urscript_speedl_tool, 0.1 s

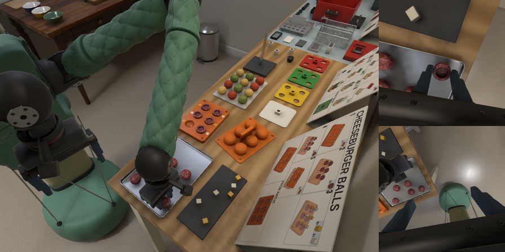R -265 440 263, 0 100 0, -76 0 -65, 110. L -104 688 308, 0 100 0, -61 0 -79, 36. Base. Camera 1579, -3 75 66, 100 4 0

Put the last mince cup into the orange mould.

speedl(in_tool([0.000, 0.000, 0.000, 0.00, 0.00, 0.00]), a=5) # right
rq_move(0) # right
speedl(in_tool([-0.026, -0.054, -0.091, 0.00, 0.00, 0.00]), a=5) # left
rq_move(181) # left
set_base([0.000, 0.000, 0.00])
